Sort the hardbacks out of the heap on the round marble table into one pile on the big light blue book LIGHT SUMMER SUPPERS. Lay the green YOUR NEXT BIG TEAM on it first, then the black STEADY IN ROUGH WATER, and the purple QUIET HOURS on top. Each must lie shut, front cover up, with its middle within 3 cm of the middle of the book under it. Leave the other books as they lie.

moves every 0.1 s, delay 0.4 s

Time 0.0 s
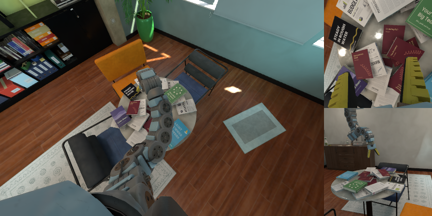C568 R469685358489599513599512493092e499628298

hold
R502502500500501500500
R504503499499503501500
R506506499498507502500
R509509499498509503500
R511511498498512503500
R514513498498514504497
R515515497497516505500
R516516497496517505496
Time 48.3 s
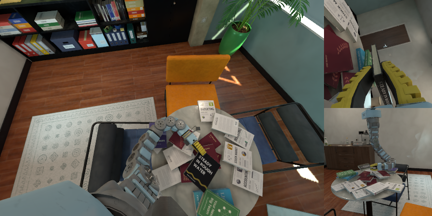C568 R565683239556501417500400499013e483677262

R530504462501513501500
R531505463501513501500
R532504463501512501500
R529504466501511501500
R526504471501510501500
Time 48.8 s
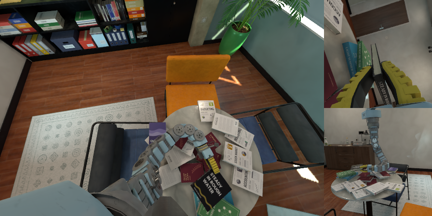C568 R580684215532502405500400498013e509677258

R521504477501508501500
R515502483501505501500
R507501491500503501500
R503500497
hold
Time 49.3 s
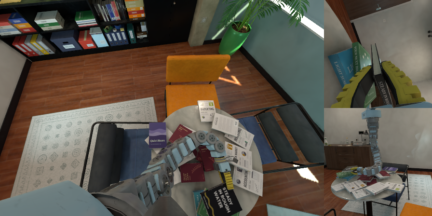C568 R596687196510503401500400497013e536672253

hold
hold
R500505500
R499511500500500501500
R499516500
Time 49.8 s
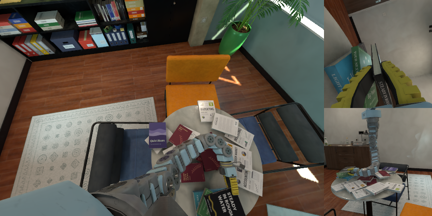C568 R599688193506505400500400495013e540671251

R499519500501500502500
R499514500504500501500
R500507500506500501500
R500505500506500501500
R500505499506500501500
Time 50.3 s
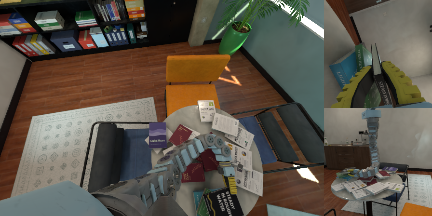C568 R598693193506505400500400495013e541672251

R500505499506500501500
R500505500506500501497
R500504501506500501500
R500504501506500500507
R500504500505500500500
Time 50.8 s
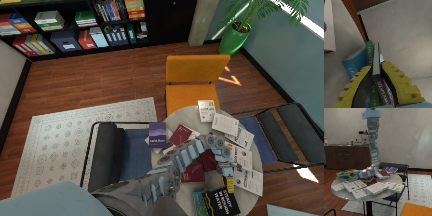C568 R598698193506517402501401483012e540671251

R501503501505500500517
R501503500504500500500
R500504500503500500500
R499503500502500500500
R500501500
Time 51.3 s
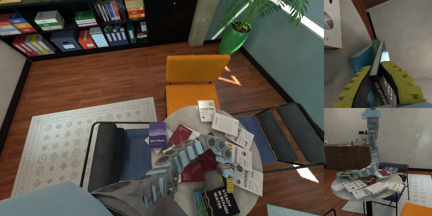C568 R598700193506527404502404473021e539670251

hold
hold
hold
R499500507
R499500514
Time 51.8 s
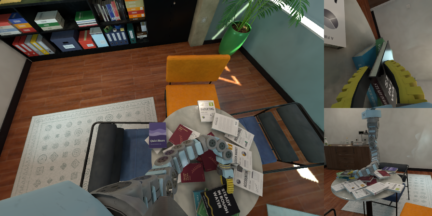C568 R598702193506531405502405469027e539670251

R498499522
R496497524
R488492515e488502508
R480486501
R480486492
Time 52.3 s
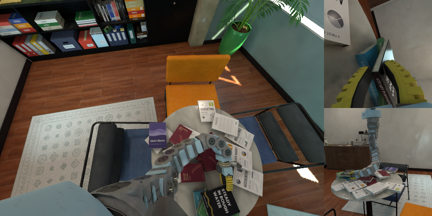C568 R598701198506531405502405469027e538668254

R485491489e484501500
R492495487
R494498484
R495500483
R496500483
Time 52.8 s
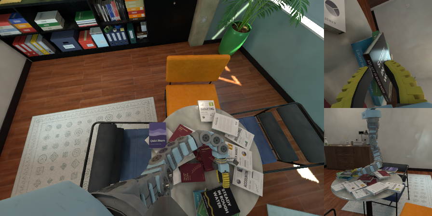C568 R590696200507531405502405469027e529670256

R497500484
R496500485
R495500486
R496499488
R500498497
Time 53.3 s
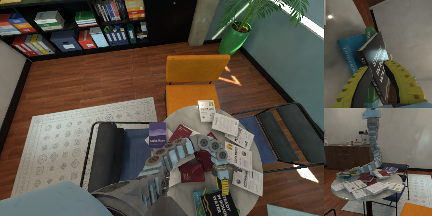C568 R587695191506531405502405469027e526671252

R502496508
R503491517502500500500
R503486520505500500505
R502482520507500501500e503481520
R501481519507500501504e503478521
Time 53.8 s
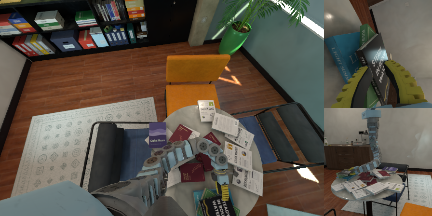C568 R586694188506531405502405469027e525672251

R500485514506501501500e503483515
R500490509504501500500
R500494504502500500500
hold
hold
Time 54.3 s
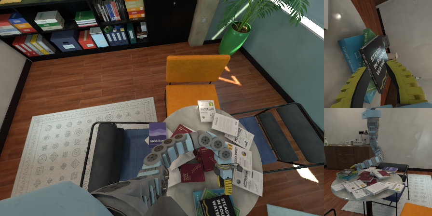C568 R587686198506542410503409458034e526663260

hold
hold
R495500504500498500500
R489500508500496500500
R480501513500493501500
R474502518500491501500
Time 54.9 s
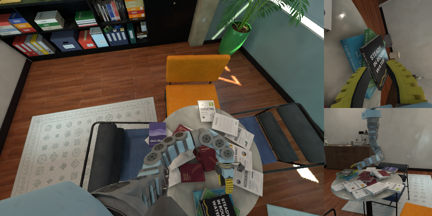C568 R587684199506544410503410456034e526661261

R466502523500488500500
R462501526500486500503
R459501526500486501500
R462501526500486501500
R463501525500487501500e440493493
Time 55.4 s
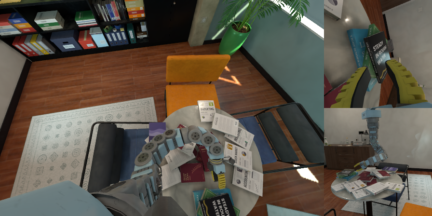C568 R575684208520545413510411456034e506661267

R465501524500487501500
R466500523500488501500
R467501524500488500500e452485487
R467501523500488500503
R468501521500489501500
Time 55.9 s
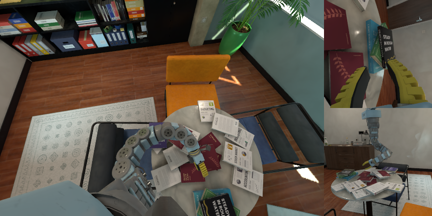C568 R554684222541547422523412459038e470656266

R471501520500489501500
R472501522500489501500
R470501522500489501500
R469501522500489500500
R467501522501489501500
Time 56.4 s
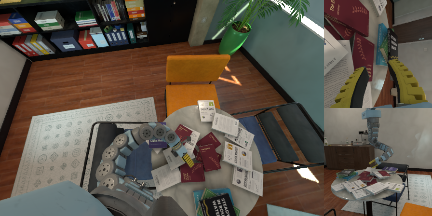C568 R536685234558548434533412465042e446648256

R464501525501488501500
R461501528501486501500e481503472
R459501528500486501500e487512472
R460501528500486501503e492517475
R460501529501486501500e491510481
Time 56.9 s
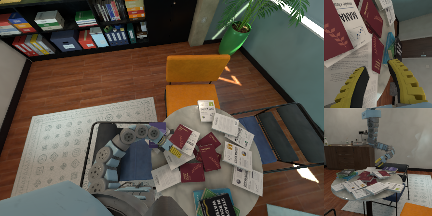C568 R518685247571549449541413473042e432646241

R459502529501486502500e489503487
R457502530500485502500e487500490
R456501530500484501500e485498492
R457501529501485501500e485496494
R457501530501485501500e485494497
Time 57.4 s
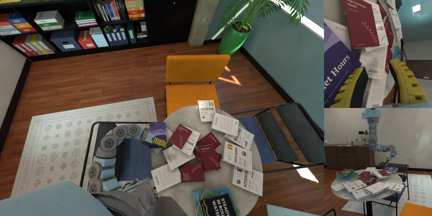C568 R496686263581551472549414485046e425651227

R457502531501484501503e487497499
R458503531501484501500e489500500
R465509527501486498500
R473517522502489495500
R484523515502492492500
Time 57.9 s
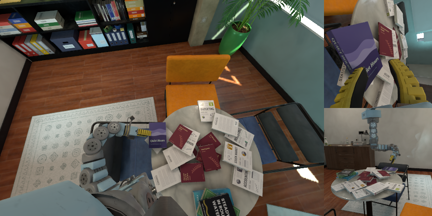C568 R472686280586552498552414499049e417649224

R494525510501495491500e503518508
R500521506501498493500e502512508
R502515503501500495500e502509507
R503508501501500498500e502505504
hold
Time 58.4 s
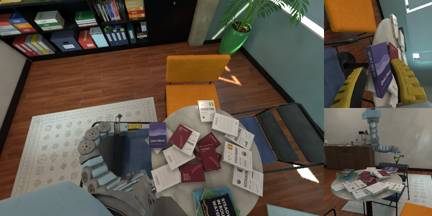C568 R459696290590541515540409507050e416657227

R500501501
hold
R500500500500500500497
R503503500500500498500
R506507501501500496497
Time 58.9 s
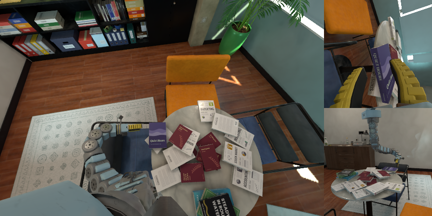C568 R459700291592536516536407506050e416660229

R511511503501500494500
R514514503501500493497
R517514504502500493500
R517512503501500494500
R517508503501500496500
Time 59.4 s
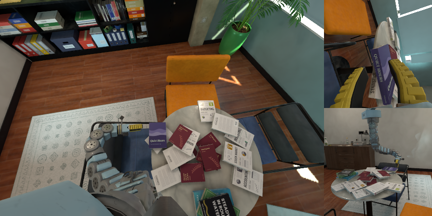C568 R462703291594531516530405505046e418664230

R517504503501500498500
R517501503500500498500
R517500504
R516500503
R516500502500500499500
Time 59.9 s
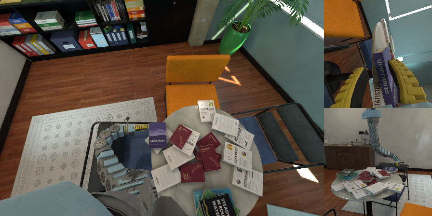C568 R472708293597520516520402503044e424671233

R515500502
R513500502
R508501501
hold
hold
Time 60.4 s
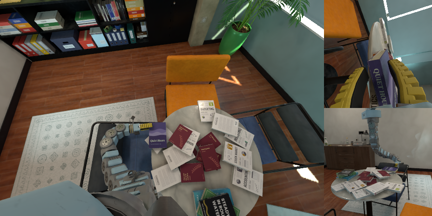C568 R481708295597518516518402503044e429674233

R499500500501500499460
R500500500501500499460
R500500500500500500460
R500500500500500500472
hold
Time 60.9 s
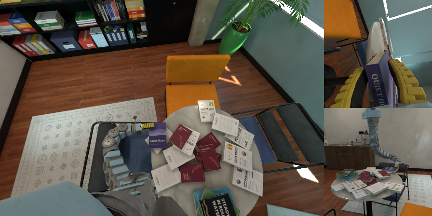C568 R483708295597517516517402502042e430674233

R501501500499499501500
hold
R500501499499500501500
hold
hold
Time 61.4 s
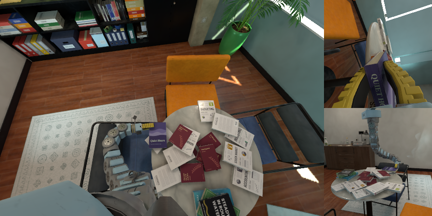C568 R483708295597517517516401502021e430675233

R500500500
R500498500499500499500
R500495500500500497500
R500492500501500495500
R500490500501500493500
R500489500500500492500
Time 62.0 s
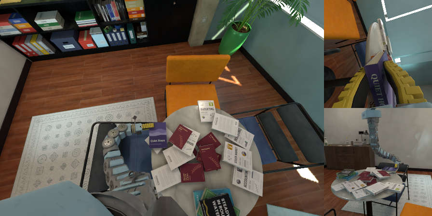C568 R483708295597516517516401502021e430675233

R500486500500500492500
R501483501501500493500
R501478501501501494500
R500471501500501495500
R500467501500500496500
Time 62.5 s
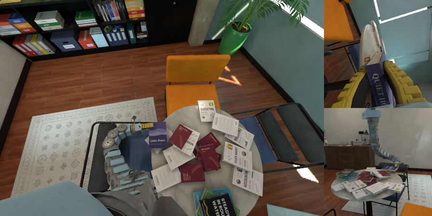C568 R483703295598505517505400501020e431676233

R500469500500500496500
R500474499
R499481500
R500488500500500498500
R500495501500500498500
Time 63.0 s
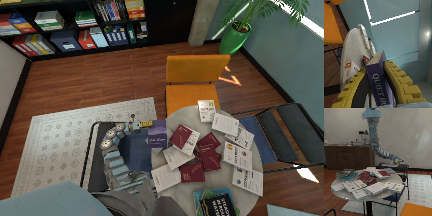C568 R483688295599497516497400499020e429674231

hold
R500499500
hold
R503500499499500499500
R508500496499502499500
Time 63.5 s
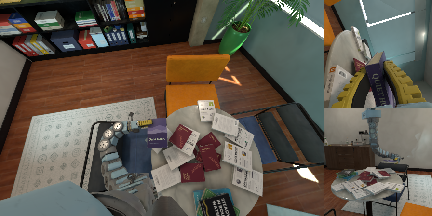C568 R483681295598494516495400498020e429672230

R515499492499504499500e499495499
R522499488499506500500e499494499
R530499483499509500500
R538498479499511500500
R543499476499512500500
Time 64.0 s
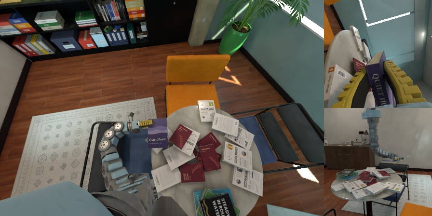C568 R485681293599494515494400499020e429672229

R544499474499513500500
R544499474499513500500
R544499474499513500500e520507506
R545499472499514500500e522507508
R545499471499514500500e522507510
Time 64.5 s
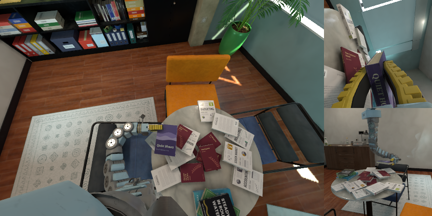C568 R505681282600495496495400500020e435672230

R543500471499514501500e523507510
R542500470499514501500
R542500471500514501500
R542501470500514501500
R542500469499514501500
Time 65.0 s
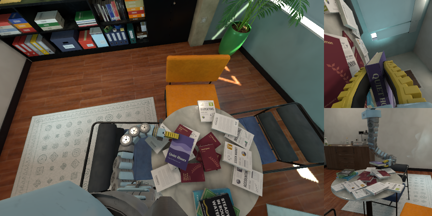C568 R530681266595495470495400501020e447676234

R541500468499514501500e535507512
R540501467500515501500e538506511
R539501465500515501500e540505512
R538501464500515501500e541504510
R536500463500515501500e543503509
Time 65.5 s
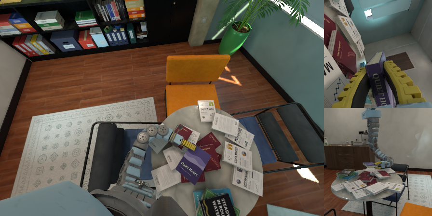C568 R553681248584496446497400502020e464680241

R536500463500516501500e545501508
R535500461500516501500e547500506
R533500460500516501500e548498503
R531501460500516502500e549496502
R530501460501515502500e549495500
